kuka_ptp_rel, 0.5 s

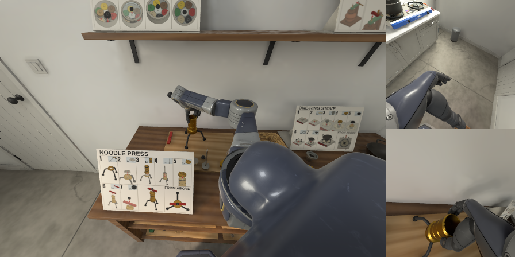R joints 56 88 -91 59 52 -87 90, 555 -544 206, 0 1 -100, 8 -100 -1, 57, tips 14 10 124, 24 82 125, 6 82 125, -10 43 56, -22 42 51. L joints 99 85 -41 110 81 -106 107, 366 458 433, 61 -37 -70, -10 -91 40, 96, tips 15 12 123, 21 -106 124, 4 -106 125, -13 -107 122, -28 -104 102. Torso joints 598. Base. Head -47 40. Camera 92 -61 688, 52 -56 -65, -73 -69 0

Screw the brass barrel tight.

R: PTP_REL {A1 15.03, A2 -2.52, A3 2.53, A4 8.55, A5 13.35, A6 27.27, A7 -53.26}
R: GRIP(56.8)
R: SET_thumb({thumb_x 1.1, thumb_y 1.4, thumb_z 0.0})
R: SET_middle({middle_x 0.0, middle_y -1.0, middle_z 0.0})
R: SET_ring({ring_x 0.1, ring_y -2.4, ring_z 5.3})
R: SET_little({little_x -0.3, little_y -1.3, little_z 4.0})
L: PTP_REL {A1 0.02, A2 -0.59, A3 -0.56, A4 0.37, A5 -0.53, A6 0.35, A7 -0.04}
SET_torso({t1 3.8})
